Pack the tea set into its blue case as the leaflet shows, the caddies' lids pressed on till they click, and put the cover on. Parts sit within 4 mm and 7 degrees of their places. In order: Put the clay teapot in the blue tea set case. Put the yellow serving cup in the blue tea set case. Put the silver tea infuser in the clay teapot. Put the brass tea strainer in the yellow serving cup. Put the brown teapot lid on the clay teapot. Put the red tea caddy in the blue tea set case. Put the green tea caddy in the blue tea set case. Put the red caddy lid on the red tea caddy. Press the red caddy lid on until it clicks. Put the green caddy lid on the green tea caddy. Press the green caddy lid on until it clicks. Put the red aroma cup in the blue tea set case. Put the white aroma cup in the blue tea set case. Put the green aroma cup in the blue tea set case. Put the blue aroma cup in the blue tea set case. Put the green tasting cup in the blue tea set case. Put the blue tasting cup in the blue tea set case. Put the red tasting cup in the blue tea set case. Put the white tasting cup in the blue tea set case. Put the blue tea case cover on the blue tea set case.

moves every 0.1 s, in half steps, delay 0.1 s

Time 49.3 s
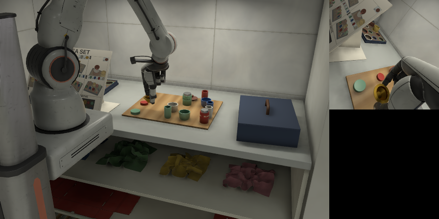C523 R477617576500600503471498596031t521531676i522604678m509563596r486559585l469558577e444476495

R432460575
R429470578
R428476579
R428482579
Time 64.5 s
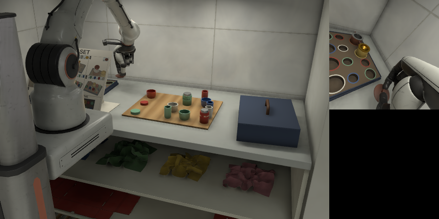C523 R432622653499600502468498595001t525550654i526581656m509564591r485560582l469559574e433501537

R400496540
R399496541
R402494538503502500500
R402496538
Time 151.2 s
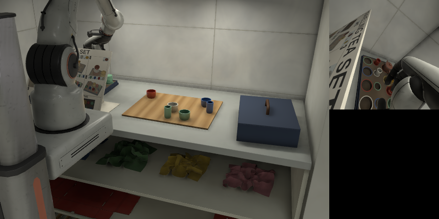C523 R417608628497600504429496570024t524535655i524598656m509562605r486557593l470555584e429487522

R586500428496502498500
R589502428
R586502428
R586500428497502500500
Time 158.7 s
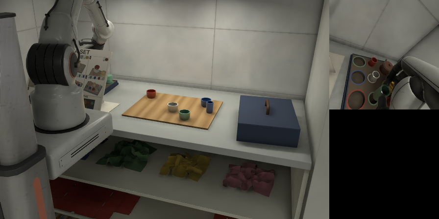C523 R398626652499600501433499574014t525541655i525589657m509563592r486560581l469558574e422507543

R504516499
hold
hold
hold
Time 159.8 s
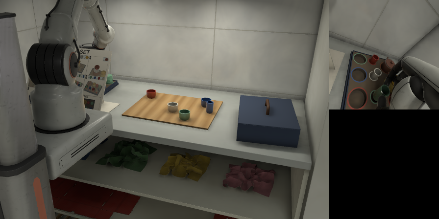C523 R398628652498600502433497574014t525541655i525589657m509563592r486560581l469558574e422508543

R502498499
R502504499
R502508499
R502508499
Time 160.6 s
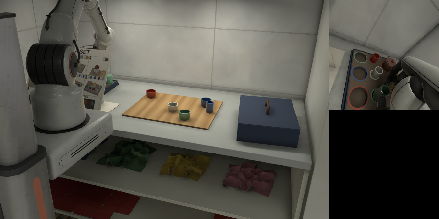C523 R399632652498600502433498574014t525541655i525589657m509563592r486560581l469558574e422510544

R502510499
R500508497t500503499i500497498
R500508497t500501500i500499500
R500506497t500499500i500501500
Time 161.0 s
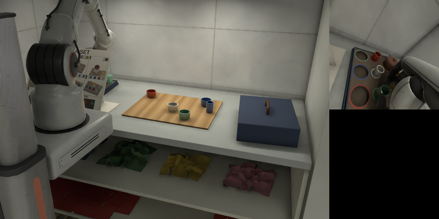C523 R399634652499600502433498574014t525541655i525589656m509563592r486560581l469558574e422511545

Rt500499500i500501500
R502500499t500498500i500502500
Rt500497500i500503500
Rt499495500i499506500m500500502r500499502l500499502
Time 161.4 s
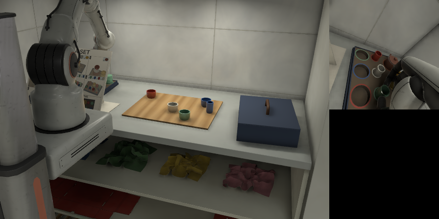C523 R399635652498600502433498574017t525539655i525591657m509563592r486560581l469558574e422512546

Rt499497500i499504500m500499507r500500504l501497504
Rt499500500m500499510r499500506l501497505
R500494497t500502500m500500508r499500505l501497504
R500478497m500500506r500500504l501499504
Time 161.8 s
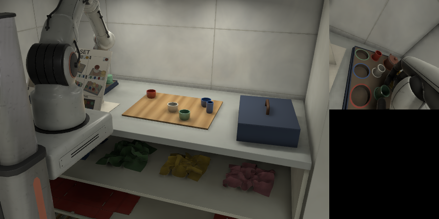C523 R399635652498600502433497574021t524537655i524596657m509562601r485560587l470555579e422511545

R502460496r500500503
R508438494m500500503r500500503l501500502
R518426487t500498500i500502500r500499502l500500502
R542426475r500499502
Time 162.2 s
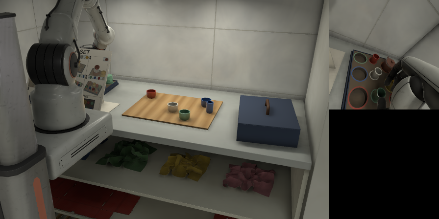C523 R399625652498600503433497574020t524537655i524596657m509562605r486560591l470554582e423505541

R566434463l500501502
R584448453r500499501
R591464450r500499501
R596476446r500499501
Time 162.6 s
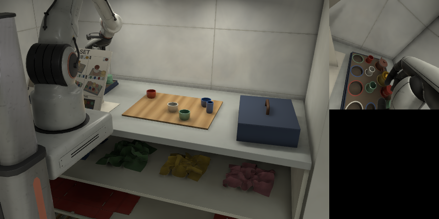C523 R417612643498600503433496574023t524535655i524598657m509562606r486558593l469555584e429495532

R596482446r500499501
R597486447
R598490446
R598494446
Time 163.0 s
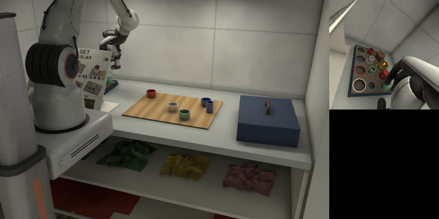C523 R437608632498600503433496574023t524535655i524598657m509562606r486557594l470555585e437490525

R597498445
R598498446
R598500446
R598500446
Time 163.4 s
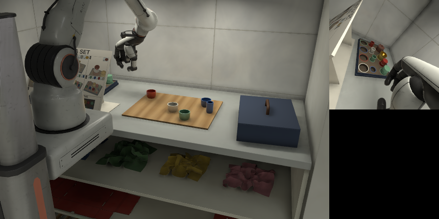C523 R458608620498600503433496574023t524535655i524598657m509562606r486557594l470555585e445489520

R597500445
R596500446
R597502447
R597502447
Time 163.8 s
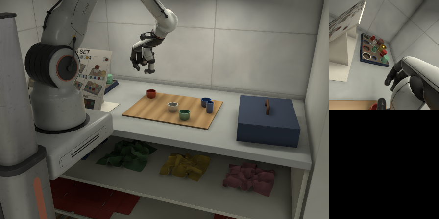C523 R479608609498600503433496574023t524535655i524598657m509562606r486557594l470555585e454490516

R597500447
R596500446
R596502446
R598504446
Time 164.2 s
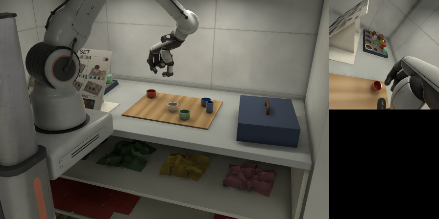C523 R500608598498600503433496574023t524535655i524598657m509562606r486557594l470555585e463493512

R598506446
R594508447
R594510447
R592516448
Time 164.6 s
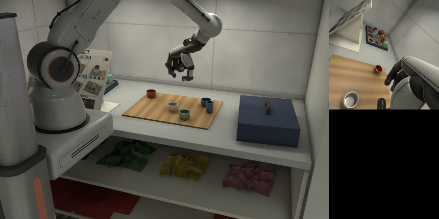C523 R521610586497600503433496574023t524535655i524598657m509562606r486557594l470555585e474500509

R591522450
R589532451
R580540456
R561548464
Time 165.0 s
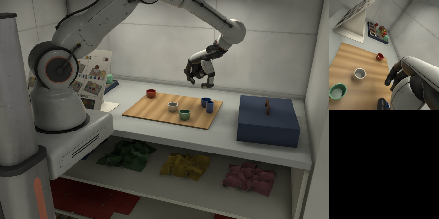C523 R539615577497600503433496574023t524535655i524598657m509562606r486557594l470555585e486512507

R542550475
R521544488
R506532495
R499516498
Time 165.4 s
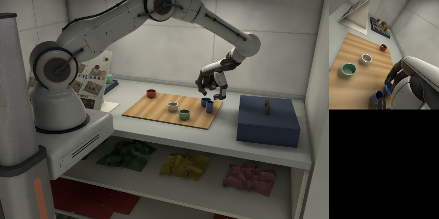C523 R547626572497600502433496574023t524535655i524598657m509562606r486557594l470555585e491521507

R497504500
hold
hold
hold
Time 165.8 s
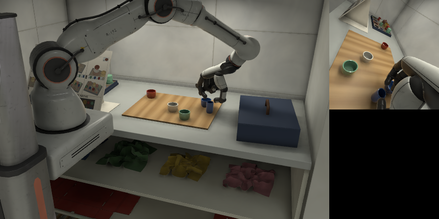C523 R547627572498600502433497574023t524535655i524598657m509562606r486557594l470555585e491521507

hold
R496498501
R493498501
hold
hold
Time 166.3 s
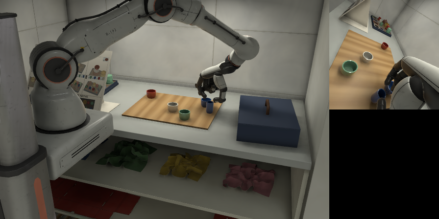C523 R546627572498600502433497574023t524535655i524598657m509562606r486557594l470555585e490520507

hold
R500504500
R500514503
R500522503
R500522503t500503500i500496500
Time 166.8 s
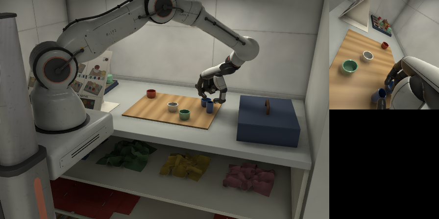C523 R547630573497600502433497574023t524535655i524598657m509562606r486557594l470555585e491523508

R500518500t500506500i500494500
R499514498i501494500
R499506498i501494500
Ri501494500
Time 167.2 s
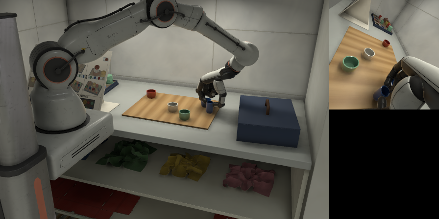C523 R547634573497600502433497574015t524541655i524592657m509562606r486557594l470555585e492525508

Rt500497499i500499499
Rt500500499i500498498m500500498r500500499l501500499
R496496498t500502498i500498498m500499495r500500496l501501496
R496482498
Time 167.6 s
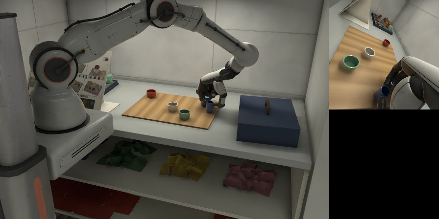C523 R547634573498600502433497574016t524539654i525589656m509562604r486557593l470555584e492524508

R496464501t501505499i501496499m500500495r500500496l501501496
R482450510t501504500m500500495r500500496l501501496
R463444521r500501496
R441450539m500500496r500501496l500501497
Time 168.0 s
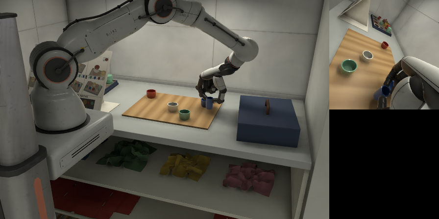C523 R544626575498600503433497574014t524540654i525589656m509562597r486557587l470557578e488517508

R424462553m500500496r500501496l500501497
R415476561m500501496
R415484564r499501498l500501498
R415488566m500501499r499502498
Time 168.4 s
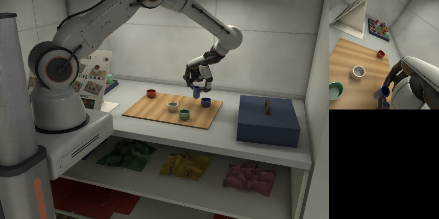C523 R526619588498600502433497574014t524540655i525589656m509562592r486559583l470558575e479508513

R416492568
R416494568
R415498566
R413498565
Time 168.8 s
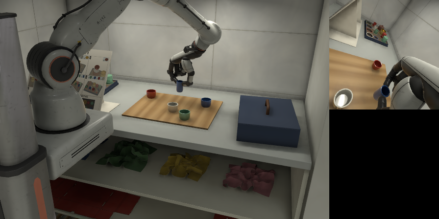C523 R508618604498600501433498574014t524540655i525589656m509563592r486560581l469559574e470504519

R414496562
R411496559
R409498556
R406498550
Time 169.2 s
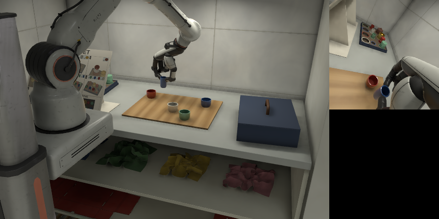C523 R491618616498600501433498574014t524540655i525589656m509563592r486560581l469559574e461502525

R406496547
R401498544
R400498540
R400498537
